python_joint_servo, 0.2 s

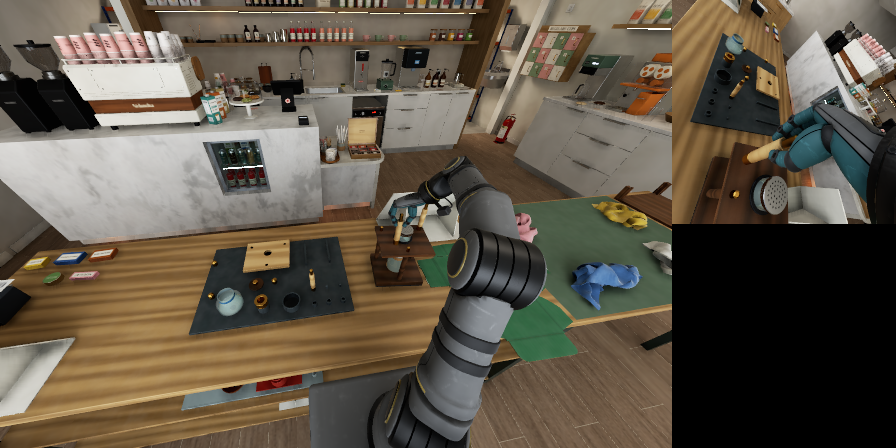R joints 39 25 14 77 32 76 -90, 503 -126 1122, 1 0 -100, 57 82 0, 11, tips 13 27 104, 20 50 105, 5 51 105. Torso joints 591. Base. Head -9 41. Camera 23 146 1571, 74 -11 -66, -15 -99 0
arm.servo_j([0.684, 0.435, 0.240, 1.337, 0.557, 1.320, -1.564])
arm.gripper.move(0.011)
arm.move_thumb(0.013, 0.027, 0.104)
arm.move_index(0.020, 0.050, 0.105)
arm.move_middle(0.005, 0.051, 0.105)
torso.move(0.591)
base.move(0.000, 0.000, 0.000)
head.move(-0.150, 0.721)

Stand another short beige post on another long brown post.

arm.servo_j([0.732, 0.541, 0.217, 1.173, 0.538, 1.430, -1.608])
arm.gripper.move(0.000)
arm.move_thumb(0.014, 0.038, 0.100)
arm.move_index(0.019, 0.044, 0.103)
arm.move_middle(0.005, 0.046, 0.103)
head.move(-0.148, 0.721)
